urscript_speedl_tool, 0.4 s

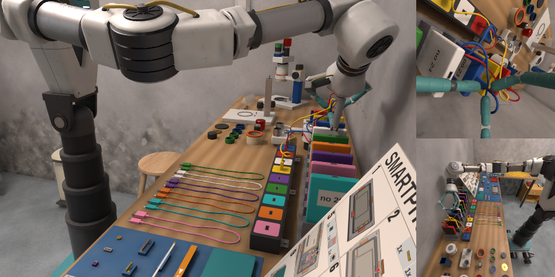R 306 230 764, 12 71 70, 24 -70 67, 17, tips 0 -15 168, 13 7 168, -13 7 168. Base. Camera 409, 0 36 93, 100 1 0

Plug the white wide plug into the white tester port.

speedl(in_tool([0.078, -0.001, -0.101, 0.19, -0.10, 0.37]), a=5)
rq_move(230)
set_thumb([0.000, 0.004, 0.000])
set_index([-0.004, -0.001, 0.000])
set_middle([0.003, -0.001, 0.000])
set_base([0.000, 0.000, 0.000])
